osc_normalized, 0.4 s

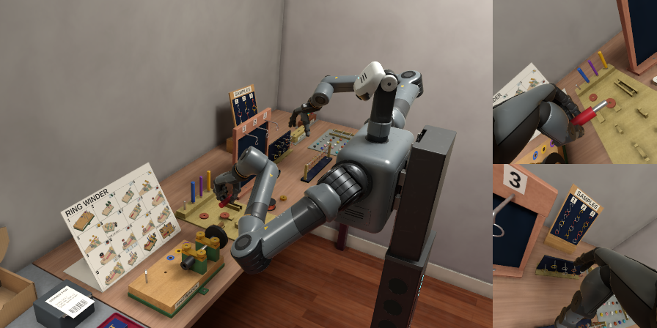R 502 -501 215, 1 1 -100, 86 -50 0, 96, tips 17 -11 122, 29 104 124, 6 105 125, -13 40 67. L 504 100 164, -1 -1 -100, -100 3 1, 14, tips 16 -30 123, 25 -61 125, 6 -61 124, -13 -42 56. Base. Camera -242 1338 1069, 42 -78 -47, -87 -50 4

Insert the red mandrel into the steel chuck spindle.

[0.000, 0.000, 0.000, 0.000, 0.000, 0.000, -0.99, 0.000, 0.000, 0.000, 0.000, 0.000, 0.000, 0.000, 0.000, 0.000, 0.000, 0.000, 0.000, -0.026, 0.590, 0.030, 0.010, -0.002, 0.012, 0.99, 0.000, 0.000, 0.000, 0.000, 0.000, 0.000, 0.000, 0.000, 0.000, 0.000, 0.000, 0.000, 0.000, 0.000, 0.000]
